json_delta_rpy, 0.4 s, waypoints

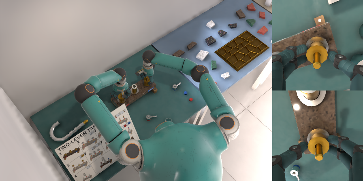R 570 -14 103, 0 0 -100, 95 30 0, 38, tips 0 -28 145, 12 27 146, -12 27 147. L 495 172 103, 0 0 -100, 1 100 0, 40, tips 0 29 145, 12 -28 146, -12 -28 146. Base. Camera -348 316 1545, 51 -14 -85, -26 -97 1

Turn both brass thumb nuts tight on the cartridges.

{"right": {"position": {"x": 0.0, "y": -0.1, "z": -0.2}, "rotation": {"roll": 0.0, "pitch": 0.0, "yaw": 21.2}, "grip": 0.29, "thumb": {"thumb_x": 0.0, "thumb_y": -0.2, "thumb_z": 0.0}, "index": {"index_x": 0.0, "index_y": -0.6, "index_z": 0.6}, "middle": {"middle_x": 0.0, "middle_y": -1.3, "middle_z": -0.2}}, "left": {"position": {"x": -0.1, "y": 0.5, "z": -0.7}, "rotation": {"roll": 0.0, "pitch": 0.1, "yaw": 21.8}, "thumb": {"thumb_x": 0.0, "thumb_y": 0.2, "thumb_z": 0.0}, "middle": {"middle_x": 0.0, "middle_y": 0.7, "middle_z": -0.1}}, "base": {"forward": 0.1, "left": -0.1, "turn_left": 0.0}}
